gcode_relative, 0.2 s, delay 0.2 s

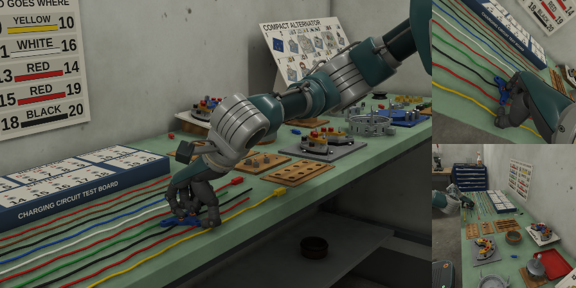R 427 230 -10, -1 -1 -100, 100 -3 -1, 29, tips 16 17 107, 16 77 108, 6 44 74, -10 40 66, -22 39 60. Base. Camera -178 815 368, 66 -71 -27, -74 -67 -4

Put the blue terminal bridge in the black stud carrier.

G91 G1 X0.0 Y0.0 Z0.0 A0.0 B0.0 C0.0 S23.2
M100 (thumb) 1.1 5.3 -0.2
M100 (index) 1.0 -5.0 0.4
